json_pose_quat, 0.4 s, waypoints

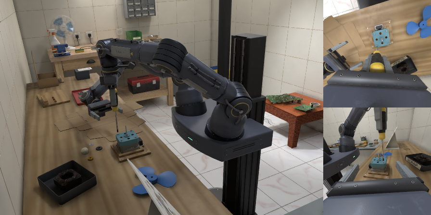R 469 -198 131, -26 96 -7, 97 26 0, 110. L 465 -78 237, 0 0 -100, 31 95 0, 29. Base. Camera 698 995 640, -36 -85 -38, -91 40 -5
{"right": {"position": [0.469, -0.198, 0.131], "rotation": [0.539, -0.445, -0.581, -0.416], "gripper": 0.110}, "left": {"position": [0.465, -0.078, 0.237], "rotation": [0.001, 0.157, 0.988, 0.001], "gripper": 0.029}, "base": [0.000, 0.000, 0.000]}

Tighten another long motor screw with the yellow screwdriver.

{"left": {"position": [0.466, -0.080, 0.236], "rotation": [-0.001, -0.326, 0.946, 0.002], "gripper": 0.000}}
